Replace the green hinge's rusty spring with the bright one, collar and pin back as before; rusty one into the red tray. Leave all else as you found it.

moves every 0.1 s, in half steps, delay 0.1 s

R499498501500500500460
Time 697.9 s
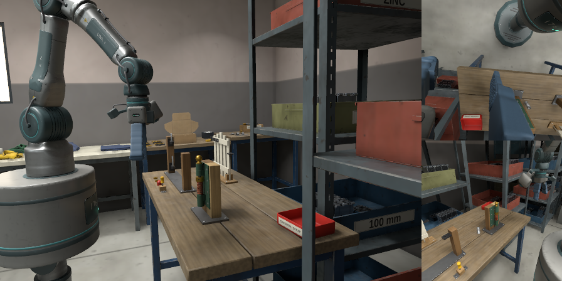C506 R449536464499600500485500599090e382409490

R501504507502496493460
R506514519506488483460
R514522536508482476500
R525524553509480472500
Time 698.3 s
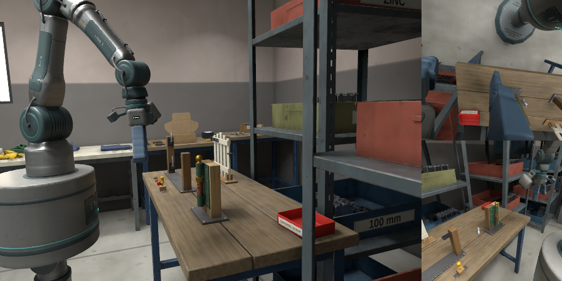C506 R450538465504600502482498598090e381409490

R537520572511478471500
R549514588512478472500
R556506595511480473462
R557500597509482475500
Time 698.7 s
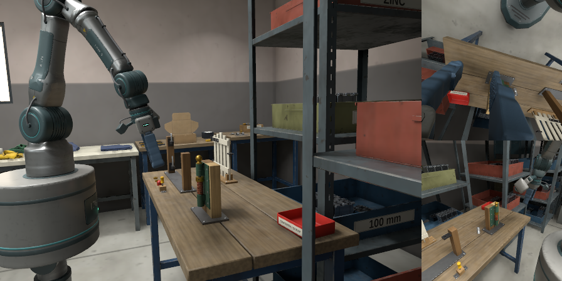C506 R459543481523596513465496594050e382409492

R555496594511484476500
R552494588509484478500
R549492582509486481500
R547490577509486481500
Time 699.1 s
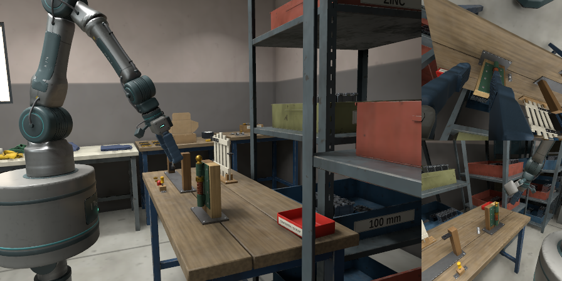C506 R470543499536591521454498589042e386410495

R544490574509486481500
R541490571508486482500
R537488561508488485500
R530490546506492486500
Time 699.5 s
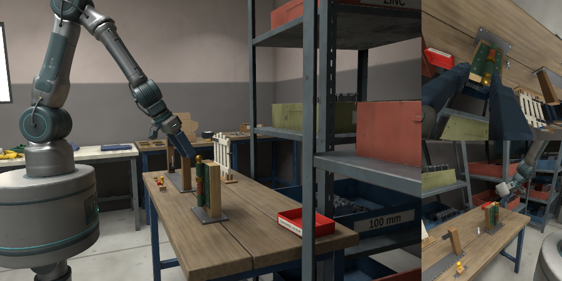C506 R479541513544585529446499584042e391411498

R516492529505494490500
R505494514
hold
hold
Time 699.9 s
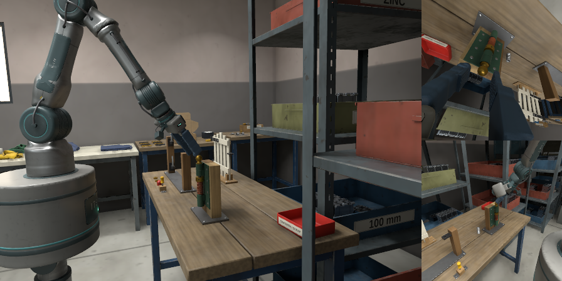C506 R482541518547582532443500582042e393412499

hold
hold
hold
R496496501
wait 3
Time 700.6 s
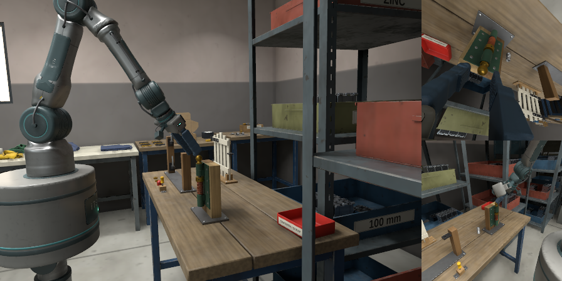C506 R482540518547582532443500582042e393412499

R508508503
R518518505
R524526505
R521524505
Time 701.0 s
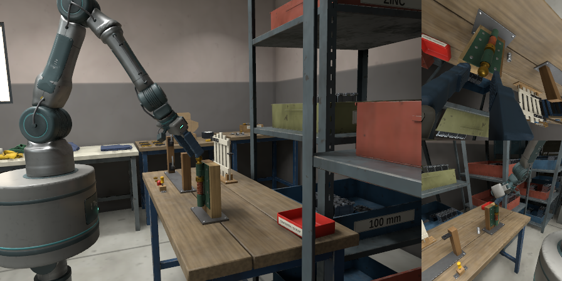C506 R484543519547582532443500582042e396413499

R515520505
R511516503
hold
R501500501
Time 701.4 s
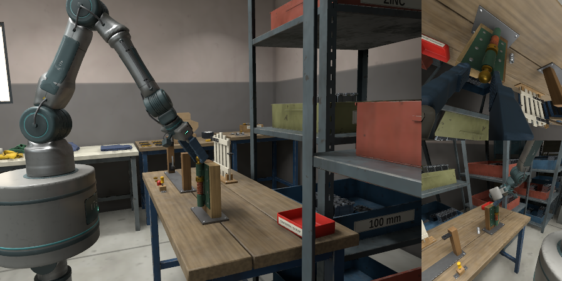C506 R488547520547582532443500582042e402416499

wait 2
R497498500500500500460
R497498500500500500460
R497498500500500500460
hold
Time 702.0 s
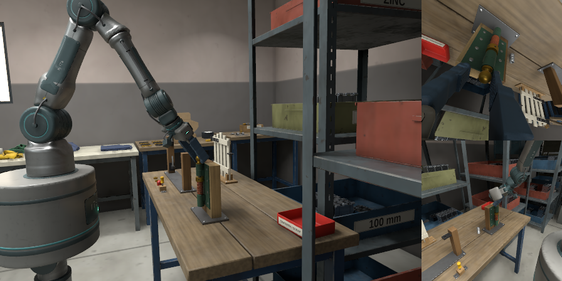C506 R488547520547582532443500582042e403416499

R499498501500500500474
hold
hold
hold
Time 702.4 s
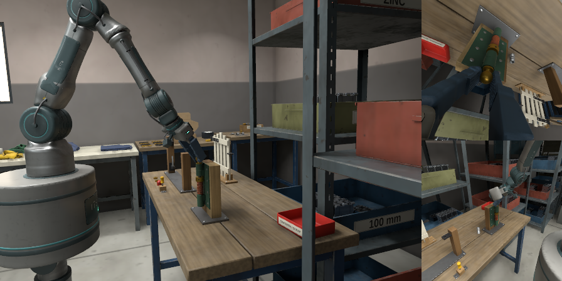C506 R488547520547582532443500582022e403416499

R497482503
R497466503
R497450503
R497446503
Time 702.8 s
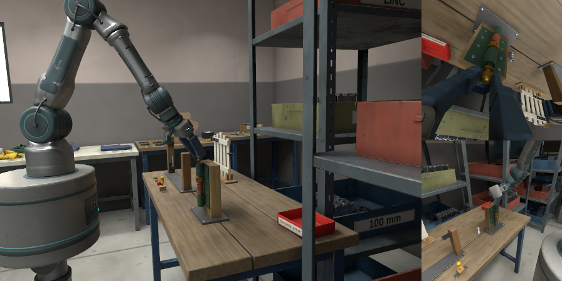C506 R488543520547582532443500582022e400415499

R497438503
R497430503
R497418500
R497412500
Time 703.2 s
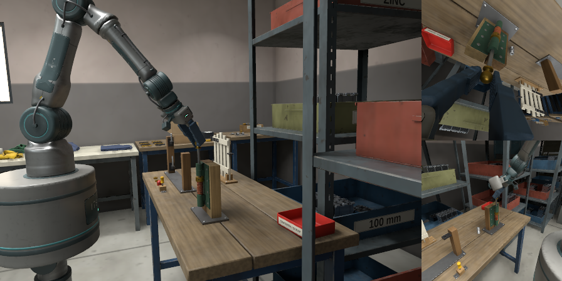C506 R488531520547582532443500582022e391412500

R500404500
R499398501
R499404501
R499420499
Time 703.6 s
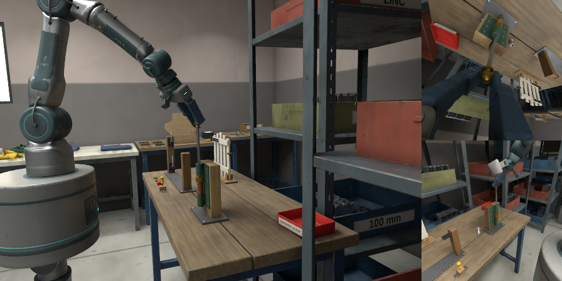C506 R488512520547582532443500582022e379408500

R505448487497504506500
R514474471494510514500
R527496444491516522500
R538508421489518527500
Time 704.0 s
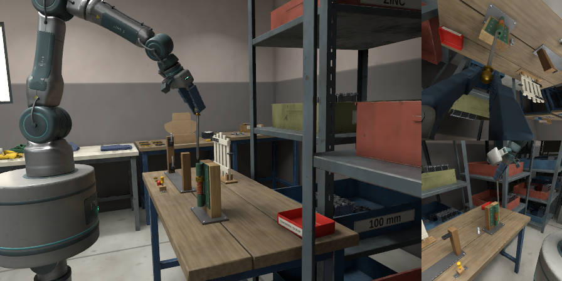C506 R489503517544585529446499584022e375407500

R546516405486520529500
R549518400486520529500
R549518403486520529500
R547516407486520529500
